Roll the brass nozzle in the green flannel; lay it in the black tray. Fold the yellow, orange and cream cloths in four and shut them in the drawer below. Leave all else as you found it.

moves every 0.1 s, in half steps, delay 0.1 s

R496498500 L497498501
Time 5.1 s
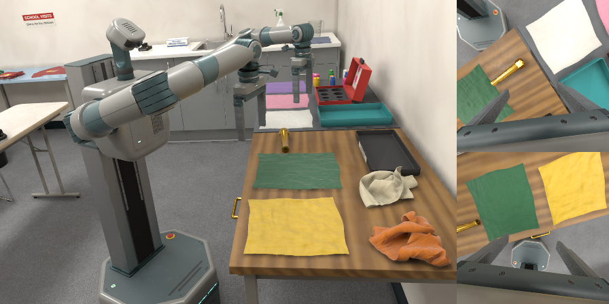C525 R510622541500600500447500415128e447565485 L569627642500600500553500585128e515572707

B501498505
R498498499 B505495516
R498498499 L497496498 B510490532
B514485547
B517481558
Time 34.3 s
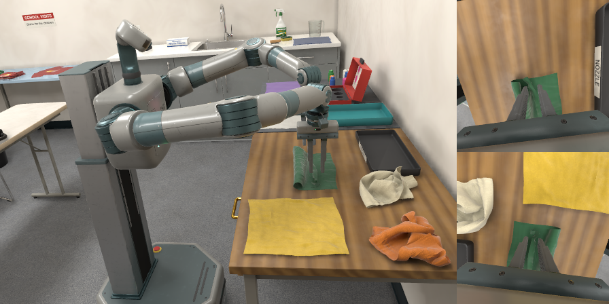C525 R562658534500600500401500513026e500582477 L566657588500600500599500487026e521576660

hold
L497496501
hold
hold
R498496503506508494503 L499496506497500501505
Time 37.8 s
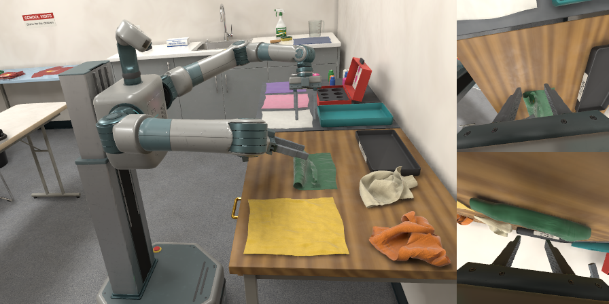C525 R558653562594534496503503600070e506597488 L568644621495593463599500487061e505584700

R496498500515522483500e519484571
R497498498509516489500
hold
hold
hold
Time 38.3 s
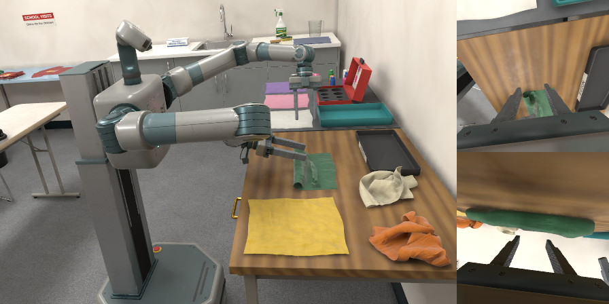C525 R558653562595527488514495599070e508595497 L568644621495593463599500487061e505584700

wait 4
R498498496
hold
hold
R498498499
hold
R498502499e501498503
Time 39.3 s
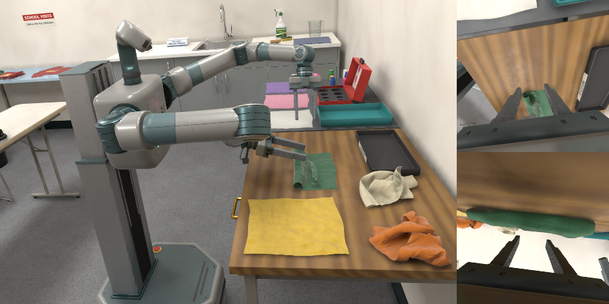C525 R558654562595528488514495599070e508595497 L568644621495593463599500487061e505584700

R498506499e501496505
R498510499e502496508
R498516499e503496511
R499520497e503498511
R499520497e503500511
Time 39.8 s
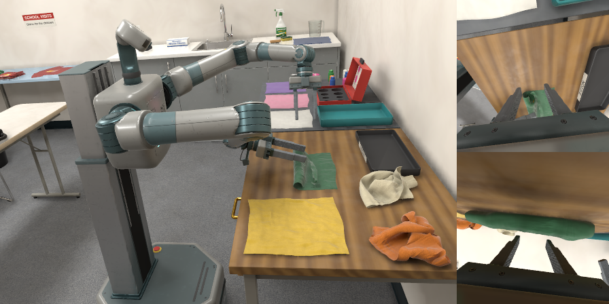C525 R558656562595527488514495599070e509594499 L568644621495593463599500487061e505584700

R499516497e502500508
R498512499e502500508
R496510500e502500508
Re501500505
R497504498
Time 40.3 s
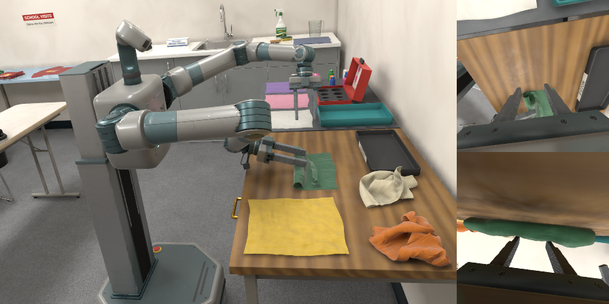C525 R558659562595527488514495599070e509594501 L568644621495593463599500487061e505584700

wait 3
R498498499
hold
R498500499
R498502499
R501504498e501498503
R505504496e500496500
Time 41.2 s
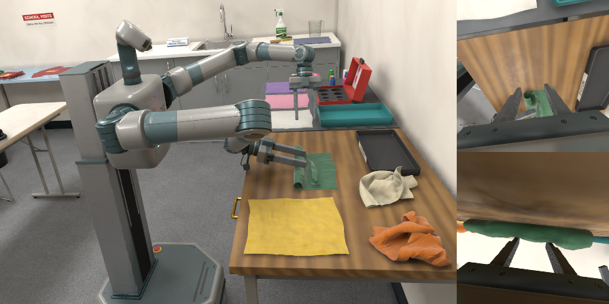C525 R558660562595527488514495599070e509594502 L568644621495593463599500487061e505584700

R512506495e500496500
R519508495e500494500
R526508495e500494500
R529506494e499492497
R535506492e499492497
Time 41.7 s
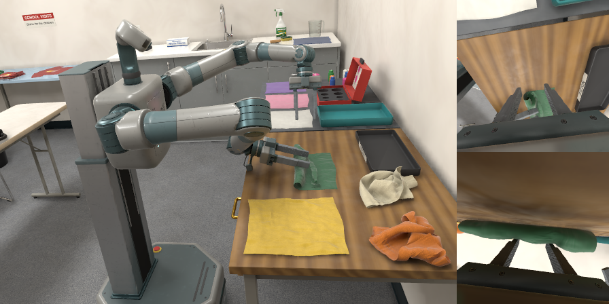C525 R562661562595527488514495599070e509593502 L568644621495593463599500487061e505584700

R537506492e499492497
R537504492e499494497
R536502493e500494500
R535500495e500494500
R534500494e500498500
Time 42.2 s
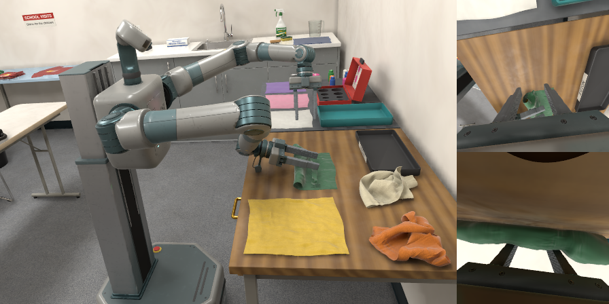C525 R571663560595528488514495599070e509591502 L568644621495593463599500487061e505583700

R529500494e500500500
R525500494e500500500
R516498496e500498500
R511498497
hold
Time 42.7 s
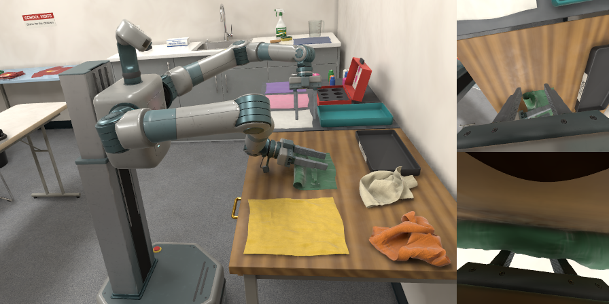C525 R577663560595528488514495599070e509591502 L568644621495593463599500487061e505584700

hold
hold
R488494500
R476492502
R458486505
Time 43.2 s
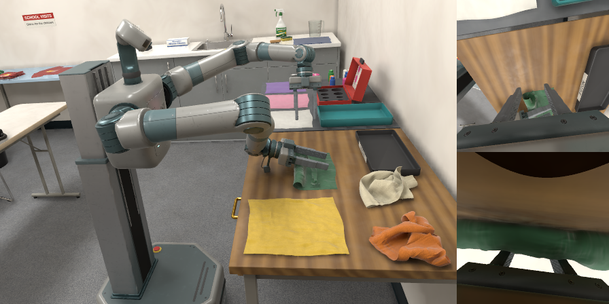C525 R576663560595528488514495599070e509591502 L568644621495593463599500487061e505584700

R443482506e500490504
R433478507e499486509
R433478507e500488512
R440482507e501494510
R453488505e502498508
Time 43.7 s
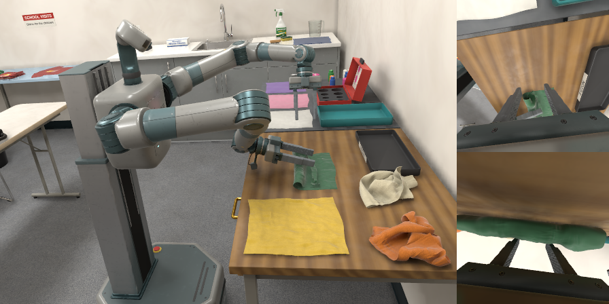C525 R562659561595528488514495599070e509588503 L568644621495593463599500487061e505584700

R468496502
R480504502
R488510500
R490514501
R491514499
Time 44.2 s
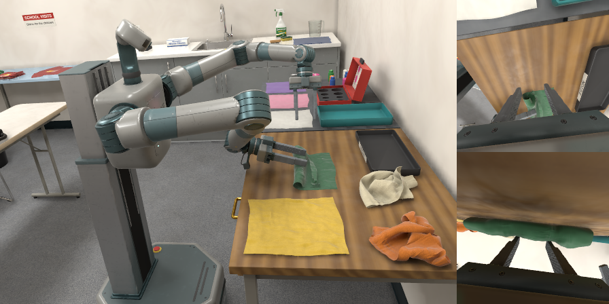C525 R558660562595528488514495599070e509589505 L568644621495593463599500487061e505584700

R494510499
R495510497
hold
hold
R499510497
R504510498
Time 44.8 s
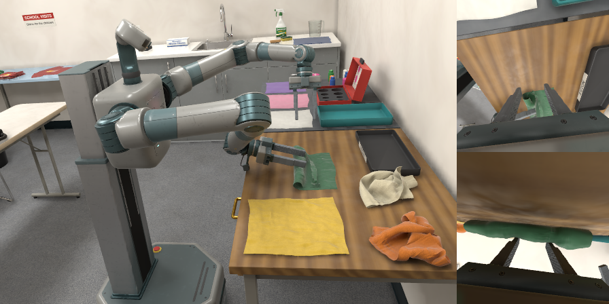C525 R558660562596526488514494599070e510591505 L568644621495593463599500487061e505584700

R509512496
R516512496
R523514493
R527514493e499500497
R530512492e499498497
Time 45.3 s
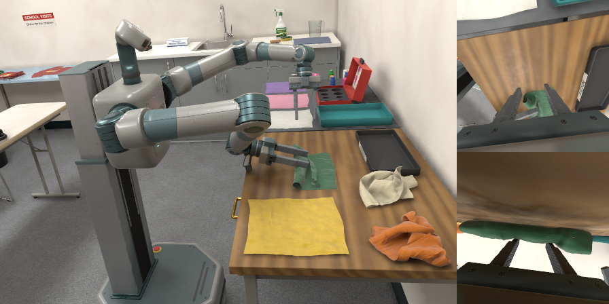C525 R561661562596526488514494599070e509591504 L568644621495593463599500487061e505584700

R533514491e499500497
R533512491
R533512491
R530514492
R525514494
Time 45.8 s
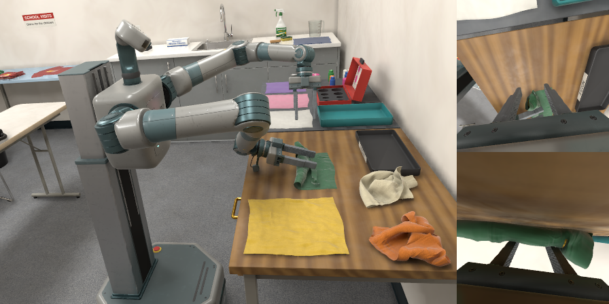C525 R568662561596527488514493599070e509590503 L568644621495593463599500487061e505584700

R515514497
R508512498
R503510499
hold
hold
